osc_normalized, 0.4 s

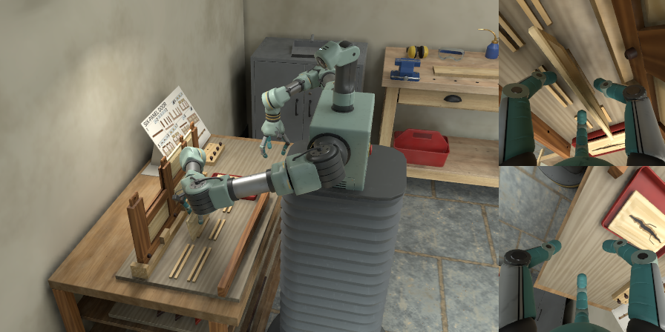R 325 -351 976, 0 0 -100, 100 1 0, 72, tips 0 -44 147, 38 22 146, -38 22 147. L 520 42 909, 0 0 -100, 100 1 0, 71, tips 0 29 147, 44 -25 146, -44 -25 146. Base. Camera -71 1362 2012, 24 -81 -53, -96 -27 -3

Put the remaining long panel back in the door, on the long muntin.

[0.000, 0.000, 0.000, 0.000, 0.000, 0.000, 0.00, 0.000, 0.000, 0.000, 0.000, 0.000, 0.000, 0.000, 0.000, 0.000, 0.000, 0.000, 0.000, 0.000, 0.000, 0.000, 0.16, 0.000, -0.088, -0.019, 0.000, 0.000, 0.000, 0.000, 0.000, 0.000, 0.000, 0.000, 0.000]
